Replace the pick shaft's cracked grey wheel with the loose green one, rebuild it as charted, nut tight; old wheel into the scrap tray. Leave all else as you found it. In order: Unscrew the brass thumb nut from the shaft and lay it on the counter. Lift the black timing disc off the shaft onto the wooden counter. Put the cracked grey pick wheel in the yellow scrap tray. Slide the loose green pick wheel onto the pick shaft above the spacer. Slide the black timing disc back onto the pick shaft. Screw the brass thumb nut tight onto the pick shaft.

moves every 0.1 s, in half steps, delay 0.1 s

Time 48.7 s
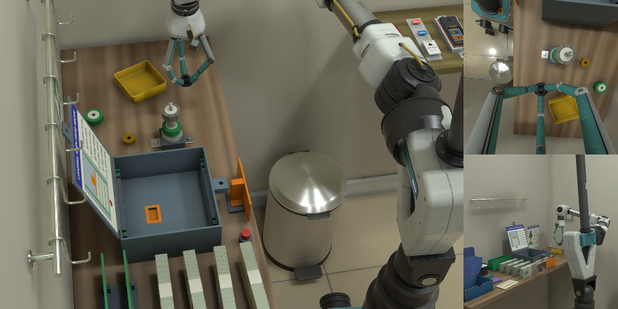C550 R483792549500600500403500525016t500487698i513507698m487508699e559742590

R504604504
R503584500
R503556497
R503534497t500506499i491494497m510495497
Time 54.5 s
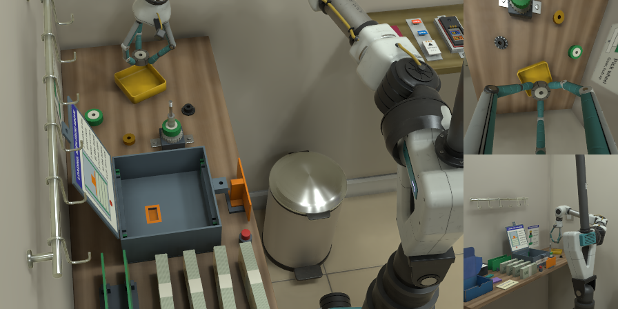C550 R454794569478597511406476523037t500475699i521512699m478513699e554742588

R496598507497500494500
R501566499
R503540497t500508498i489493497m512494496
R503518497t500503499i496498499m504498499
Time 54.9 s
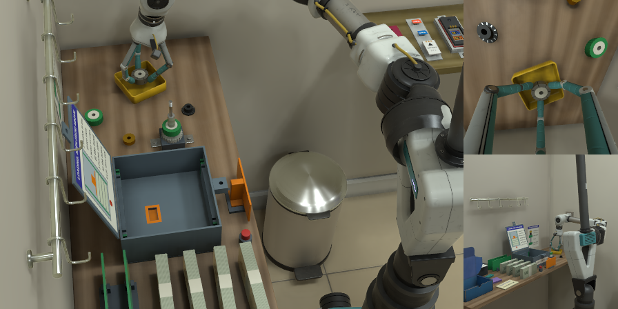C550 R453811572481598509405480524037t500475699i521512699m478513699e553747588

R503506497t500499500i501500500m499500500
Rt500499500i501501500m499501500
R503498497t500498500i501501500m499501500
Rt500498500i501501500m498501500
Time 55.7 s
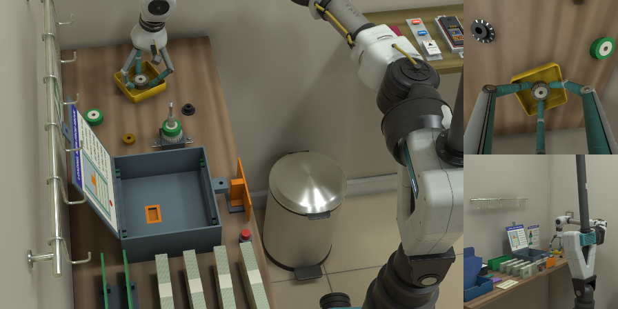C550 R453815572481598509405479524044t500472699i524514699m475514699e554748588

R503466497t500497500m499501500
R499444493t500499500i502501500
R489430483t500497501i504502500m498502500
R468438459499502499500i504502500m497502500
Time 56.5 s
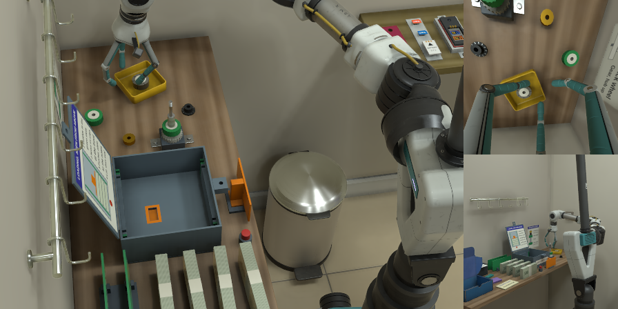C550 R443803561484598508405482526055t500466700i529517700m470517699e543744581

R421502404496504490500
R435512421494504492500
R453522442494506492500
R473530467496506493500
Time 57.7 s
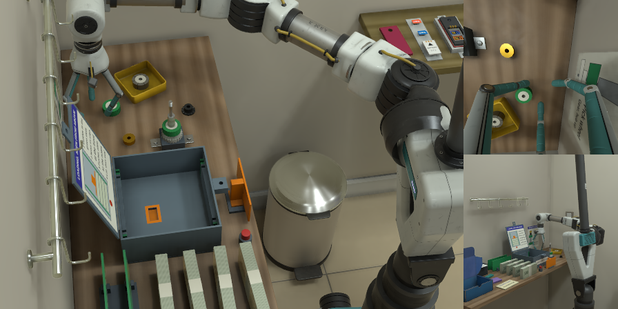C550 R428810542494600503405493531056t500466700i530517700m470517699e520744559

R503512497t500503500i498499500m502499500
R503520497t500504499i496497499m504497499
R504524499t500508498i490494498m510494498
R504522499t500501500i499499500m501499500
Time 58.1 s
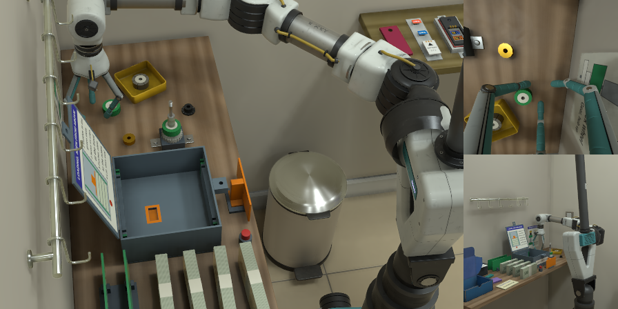C550 R428812542494600503405493531048t500469699i526515699m474515699e520745559

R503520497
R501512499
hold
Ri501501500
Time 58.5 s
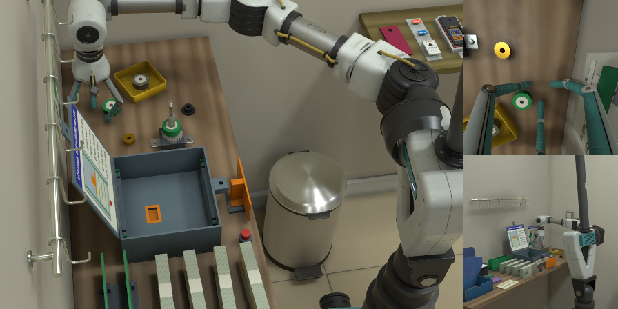C550 R428816542494600503405493531047t500470699i526515699m474515699e520747560

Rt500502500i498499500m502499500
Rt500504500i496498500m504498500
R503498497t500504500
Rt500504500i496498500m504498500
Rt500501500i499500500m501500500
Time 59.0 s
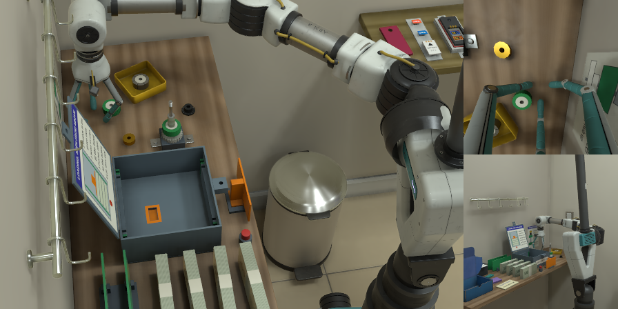C550 R428816542494600503405493531042t500473699i524514699m476513699e520747560

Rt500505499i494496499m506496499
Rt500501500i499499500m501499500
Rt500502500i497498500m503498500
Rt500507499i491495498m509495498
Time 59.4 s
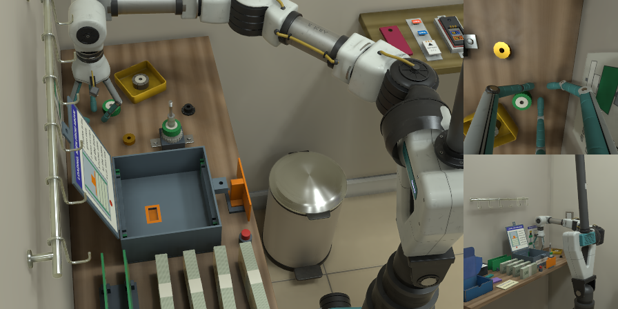C550 R428816542494600503405493531031t500478699i519511699m481510699e520747560

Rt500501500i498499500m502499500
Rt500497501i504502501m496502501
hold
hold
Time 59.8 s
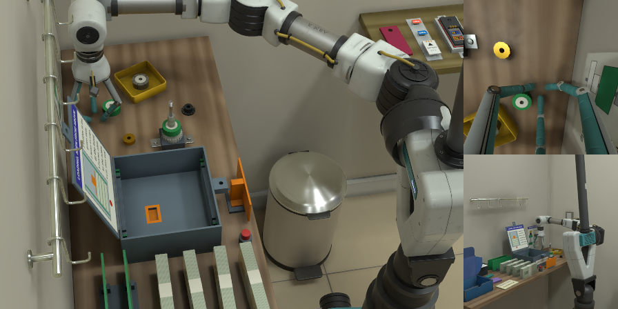C550 R428816542494600503405493531027t500479699i517509699m484509699e520747560

hold
R504486499t500497500i503502500m497502500
R506476500499500499500t500492500i507505500m492505500
R514466509499500496500t500490500i509506500m491506500
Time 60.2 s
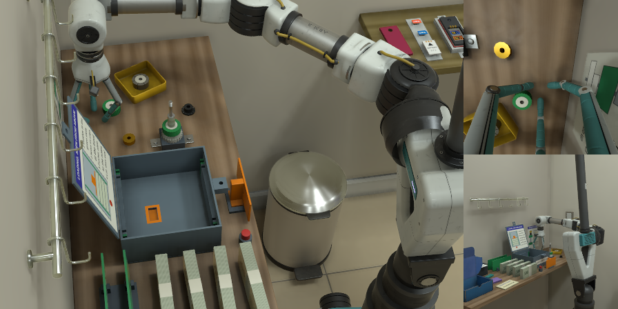C550 R428816542494600503405493531034t500476700i520511699m480511699e520747560

R524464518497500494500i507504500m493504500
R535474530497500492500
R542484534t500499500
R540492531497500494500
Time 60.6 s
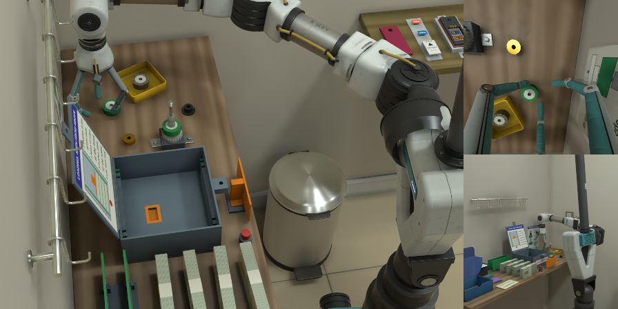C550 R432811546497600501405497531055t500466700i530517699m470517699e522745561

R531496523499500496500
R518496513
R511498506
hold
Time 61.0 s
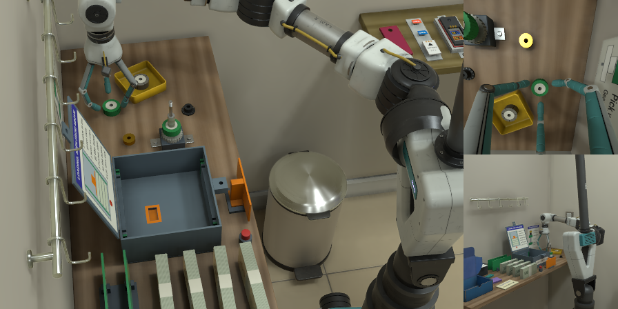C550 R437810550500600500405500531056t500466700i530517699m470517699e525745566

hold
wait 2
R504506499
R506516500t500503500i498499500m502499500
R506526500t500503499i496498499m504498499
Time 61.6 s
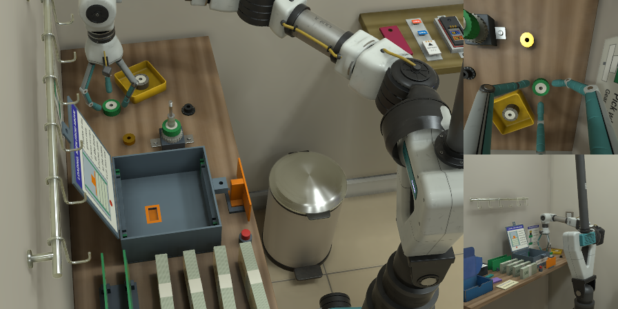C550 R437811550500600500405500531056t500466700i530517699m470517699e525745566

R503526500t500508498i490494498m510495498
R501518499t500501500i499500500m501500500
Rt500505500i495497500m505497500
R503500497t500497501i504502501m496502501
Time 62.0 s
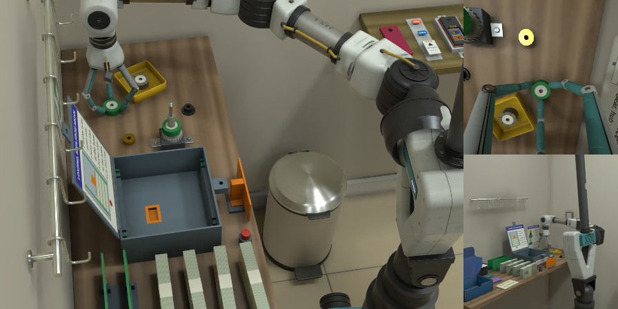C550 R437815550500600501405500531042t500472698i523514698m477514698e526747567

Rt500501501i500500501m500500501
Rt500504501i497498501m503498501
Rt500505500i496498500m503498500
Rt500501500i499499500m500499500
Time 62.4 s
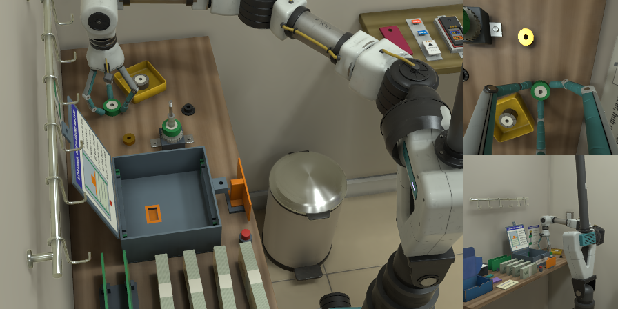C550 R437816550500600501405500531041t500473700i523514700m476514700e526747567

Rt500505498i494496498m507496498
Rt500511497i487492496m514492496
Rt500514496i483490494m518490494
hold
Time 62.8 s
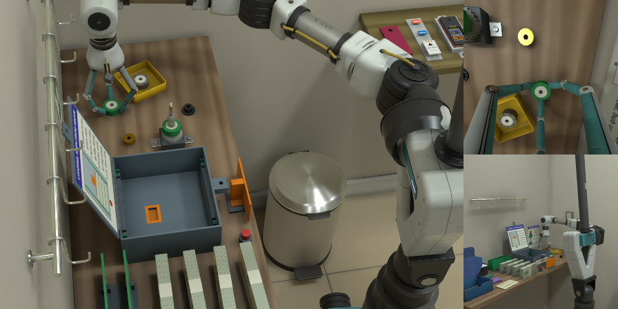C550 R437816550500600500405500531038t500475699i522513699m478513699e526747567

hold
R503482497
R503464497
R504428496
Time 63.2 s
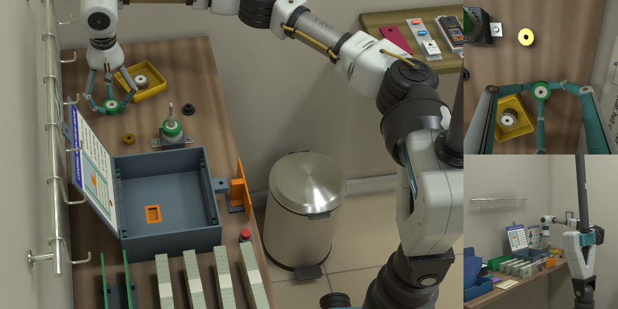C550 R437816550500600501405500531036t500476699i521512699m478513699e526747567

R510400493
R524378484
R540374475
R559384460
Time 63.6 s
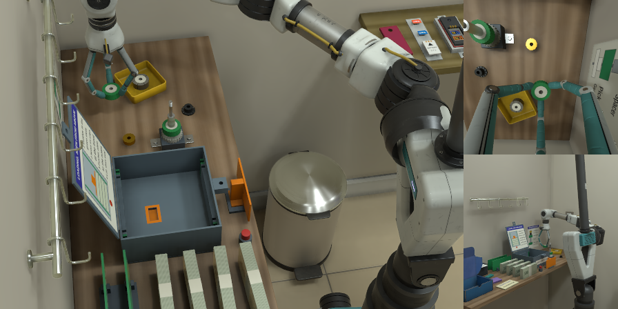C550 R439798549500600500405500531036t500476699i521512699m478513699e526741566

R578398448499500499500
R596420438e540476534
R606440431e542486537
R612462428e542496537
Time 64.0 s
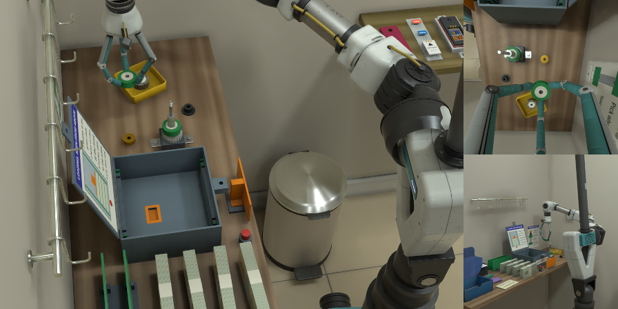C550 R450783542499600500405499531036t500476699i521512699m478513699e532735571

R612478428e540502534
R598490437
R576498449
R548508466
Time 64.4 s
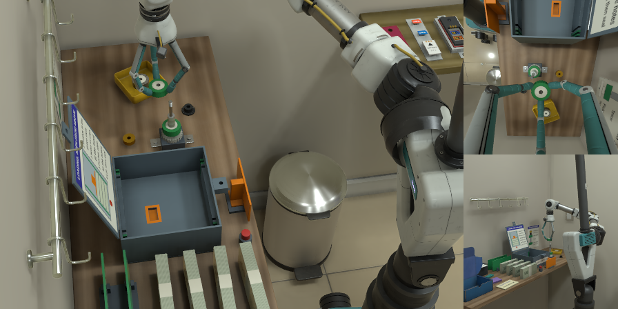C550 R470778529499600500405499531036t500476699i521512699m478513699e539734577

R528512480
R516510490
hold
hold
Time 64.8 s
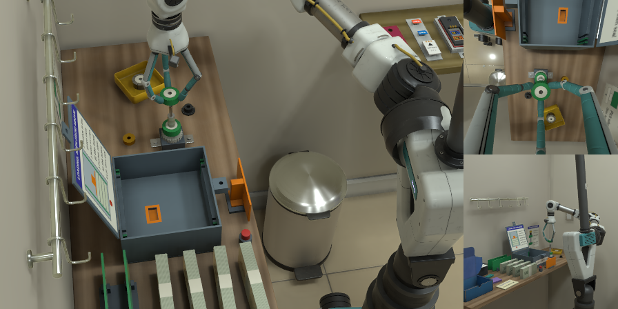C550 R475780526500600500405500531036t500476699i521512699m478513699e541735579

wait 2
R501502499
R500508497
R501514499
R503516497
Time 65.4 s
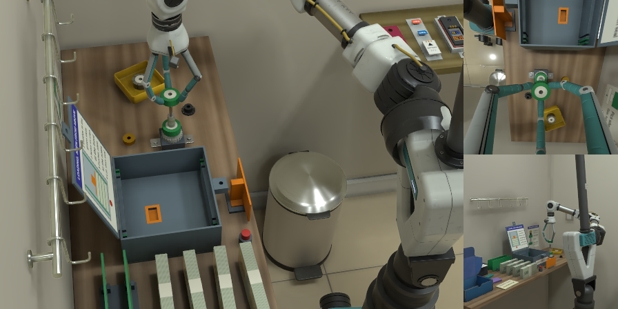C550 R475781526500600500405500531036t500476699i521512699m478513699e541736579

R503516497
R503516497
R501516499
R501514499
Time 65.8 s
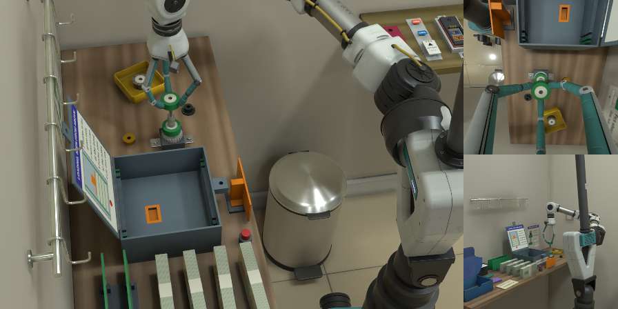C550 R475784526500600500405500531036t500476699i521512699m478513699e541737579

R501508499
hold
hold
R503498497
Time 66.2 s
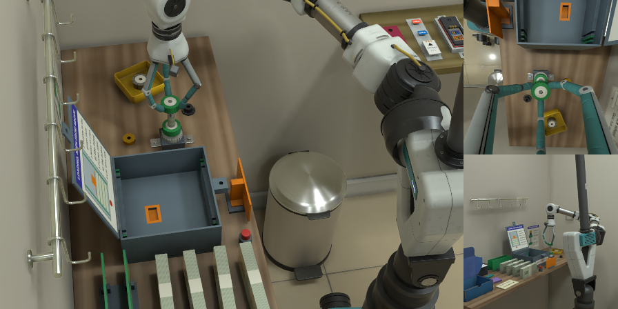C550 R475787526500600500405500531036t500476699i521512699m478513699e541738580

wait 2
R501504499
R501512499
R501524499
R503530497
R503528497
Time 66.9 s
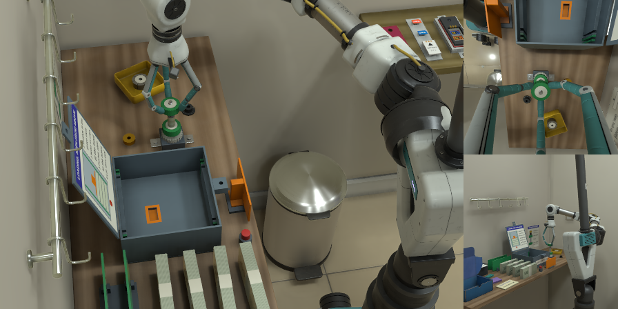C550 R475789526500600500405500531036t500476699i521512699m479513699e542739580

R501520499t500509498i487494496m513493496
R501510499t500503499i496498499m504497499
R501504499t500499500i501500500m499500500
Rt500499500i501500500m499501500
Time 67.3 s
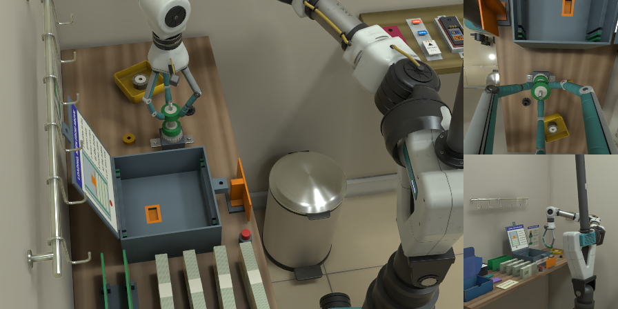C550 R475793526500600500405500531037t500475699i521513699m478513699e542740581

Rt500499500i501501500m499501500
R503500497t500498500i501501500m499501500
Ri501501500
hold
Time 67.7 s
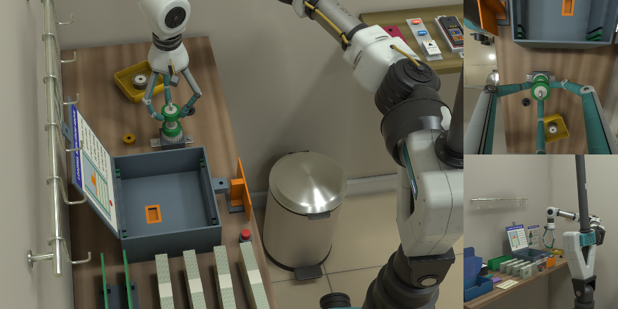C550 R475794526500600500405500531041t500473699i523514699m476514699e542741581

R503494497t500498500i503501500m498501500
R503484497t500497500
R501470499501502501500i502501500m498501500
R501448499
